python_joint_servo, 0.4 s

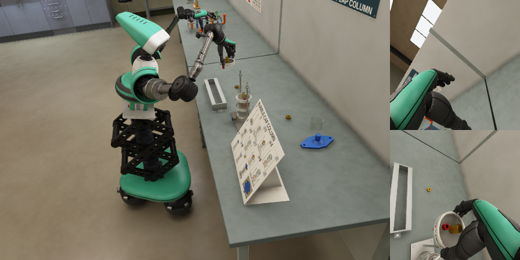R joints 126 57 -72 101 101 -87 -1, 516 -191 1118, 10 -13 -99, 68 74 -3, 76, tips 16 2 124, 24 92 125, 6 93 125, -10 43 56, -22 42 51. L joints 67 72 -9 117 51 -83 26, 550 410 1146, 48 24 -84, -86 -7 -51, 96, tips 15 12 123, 21 -106 124, 4 -106 125, -13 -107 122, -28 -104 102. Torso joints 150. Base. Camera 150 -1623 1740, 8 81 -58, 98 -18 -11
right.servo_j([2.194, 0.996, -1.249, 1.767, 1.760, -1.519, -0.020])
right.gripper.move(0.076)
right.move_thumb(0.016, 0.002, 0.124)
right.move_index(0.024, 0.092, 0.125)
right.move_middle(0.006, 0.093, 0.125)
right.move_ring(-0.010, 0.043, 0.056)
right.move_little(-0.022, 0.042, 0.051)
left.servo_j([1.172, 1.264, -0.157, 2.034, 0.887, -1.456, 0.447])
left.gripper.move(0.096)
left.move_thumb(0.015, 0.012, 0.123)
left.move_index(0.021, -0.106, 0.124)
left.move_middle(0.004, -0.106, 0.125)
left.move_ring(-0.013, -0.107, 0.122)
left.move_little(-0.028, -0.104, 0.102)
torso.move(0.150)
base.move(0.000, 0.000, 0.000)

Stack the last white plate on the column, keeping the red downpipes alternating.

right.servo_j([2.228, 1.071, -1.271, 1.777, 1.614, -1.596, 0.190])
right.gripper.move(0.061)
right.move_thumb(0.016, 0.025, 0.123)
right.move_index(0.023, 0.079, 0.125)
right.move_middle(0.006, 0.083, 0.124)
left.servo_j([1.171, 1.264, -0.157, 2.035, 0.886, -1.455, 0.448])
